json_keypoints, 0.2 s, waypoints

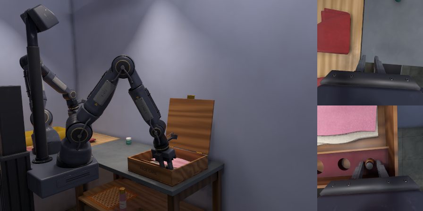R 371 -438 46, 26 0 -97, 0 -100 0, 39. L 364 349 178, 26 1 -97, 0 -100 -1, 25. Base. Camera -480 -1206 494, 72 69 -12, 69 -72 -3
{"right": {"points": [339.9, -438.4, 162.1, 370.7, -408.5, 46.3, 370.9, -467.2, 46.1]}, "left": {"points": [332.8, 348.1, 293.5, 363.8, 326.5, 177.4, 363.7, 371.6, 177.8]}, "base": [0.0, 0.0, 0.000]}

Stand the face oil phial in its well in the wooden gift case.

{"right": {"points": [339.8, -438.4, 162.9, 370.6, -408.5, 47.1, 370.8, -467.1, 46.8]}, "left": {"points": [333.3, 348.1, 293.8, 364.3, 326.4, 177.7, 364.2, 371.5, 178.0]}, "base": [0.1, 0.0, 0.000]}
